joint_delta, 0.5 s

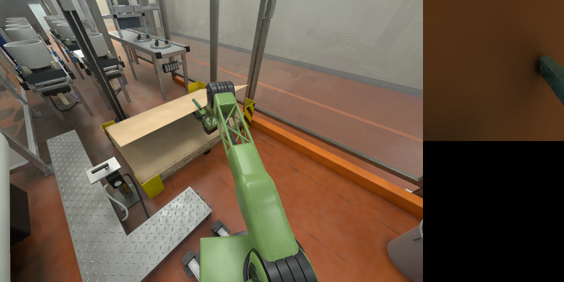R joints -10 70 84 -26 -93 -78, 1122 287 441, 70 57 44, 34 28 -90, 104. Torso joints 164. Base. Head -3 44. Camera 23 191 1089, 72 -4 -69, -5 -100 0

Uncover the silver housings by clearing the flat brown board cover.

R501488517495507499500 B500500500 E500500
